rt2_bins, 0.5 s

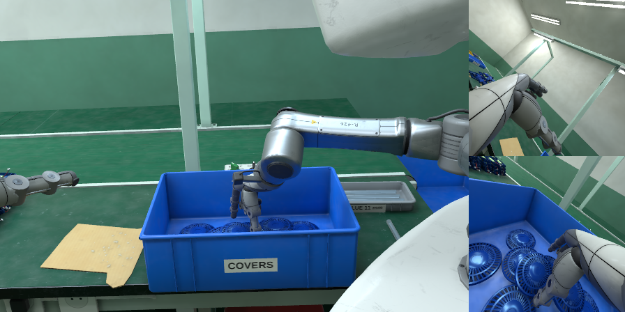R 665 -367 45, 6 13 -99, 92 -40 1, 68, tips 9 -6 133, 16 108 135, 7 47 79, -11 43 71. L 517 108 410, 38 -92 4, -87 -37 -33, 104, tips 9 10 133, 25 -112 135, 6 -113 135, -11 -113 131. Camera 3 274 596, 67 -63 -39, -70 -71 -5

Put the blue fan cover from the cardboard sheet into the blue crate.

0 128 129 192 128 128 128 74 127 125 128 128 131 127 128 128 128 128 128 128 128 128 128 128 128 128 0 128 128 128 128 128 128 128 128 128 128 128 128
